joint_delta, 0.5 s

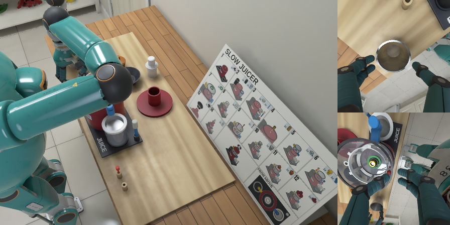R joints 106 40 -69 122 -75 89 91, 283 -8 249, 0 0 -100, -97 -25 0, 17, tips 0 -17 145, 12 16 147, -12 16 147. L joints 74 95 -77 128 -90 71 -85, 332 343 117, 0 0 -100, -71 -70 -1, 82, tips 0 50 146, 12 -49 147, -12 -49 147. Torso joints 483. Base. Camera 217 -823 1007, 28 56 -78, 89 -45 0

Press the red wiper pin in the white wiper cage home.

R489495487511479490510501t500500500i500500500m500500500 L500500500500500500500501t500500500i500499500m500500500 B500500500
